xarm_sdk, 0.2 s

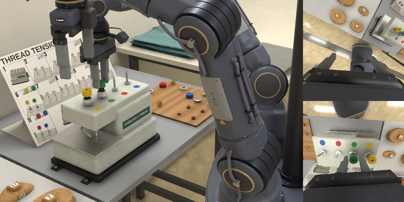R 514 -96 242, 0 0 -100, 21 98 0, 34. L 424 222 430, 0 0 -100, 0 -100 0, 110. Base. Camera -12 1118 808, 27 -86 -43, -96 -28 -3
right.set_servo_cartesian([514.1, -96.3, 242.1, -179.9, 0.2, 168.2])
right.set_gripper_position(259)
left.set_servo_cartesian([424.4, 222.3, 429.8, 180.0, 0.1, 0.0])
left.set_gripper_position(850)
base.move(0.0, 0.0, 0.0)

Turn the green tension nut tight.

right.set_servo_cartesian([514.0, -96.3, 242.0, -180.1, 0.2, 168.6])
left.set_servo_cartesian([424.3, 222.4, 429.8, 180.0, 0.1, 0.0])
